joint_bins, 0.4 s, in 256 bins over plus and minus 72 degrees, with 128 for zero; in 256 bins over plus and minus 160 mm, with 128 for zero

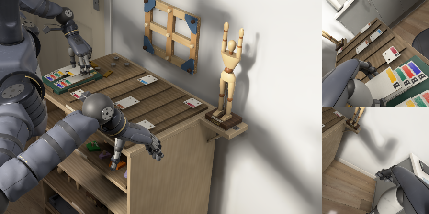R joints 108 108 -83 137 -83 74 -168, 341 -360 257, 0 0 -100, 94 34 0, 96, tips 15 -12 123, 21 106 124, 4 106 125, -13 107 122, -28 104 102. L joints 63 113 -91 103 137 -57 -93, 280 508 74, 0 0 -100, -50 87 0, 51, tips 15 -14 125, 24 -80 125, 6 -80 125, -10 -42 56, -22 -42 51. Torso joints 643. Base. Camera 126 -1453 1109, 21 82 -53, 97 -23 4

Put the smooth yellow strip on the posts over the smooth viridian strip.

128 128 128 128 128 128 128 255 128 128 128 128 128 128 128 128 128 128 128 128 128 128 128 128 125 122 126 129 132 124 97 128 128 128 128 128 128 128 128 128 128 128 128 128 128 128 128 128 128 128
